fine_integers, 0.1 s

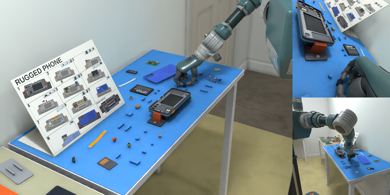R 355 -342 2, 13 4 -99, 95 27 14, 3, tips 18 33 106, 18 59 108, 6 43 67, -9 40 59, -21 40 53. Base. Camera 422 1121 799, 6 -86 -50, -100 -5 -3
35509,-34222,195,18426,24411,1695,292,1772,3327,10616,1823,5897,10819,649,4340,6723,-942,4000,5930,-2102,3964,5340,0,0,0

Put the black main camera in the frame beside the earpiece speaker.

35574,-34107,2421,18475,24373,1698,0,1786,3861,10348,1947,5206,10479,648,4340,6519,-947,4101,5720,-2104,4074,5158,1,1,3
